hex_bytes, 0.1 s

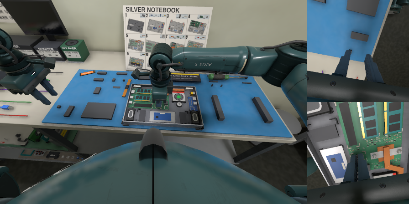R 22 401 313, 0 100 1, 5 -1 100, 4. L -374 338 293, 1 100 0, -7 0 -100, 32. Base. Head 0 52. Camera 439, 0 78 62, 100 0 0

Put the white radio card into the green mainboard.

800800800800800800F01800800800800800800B5E800800800800800
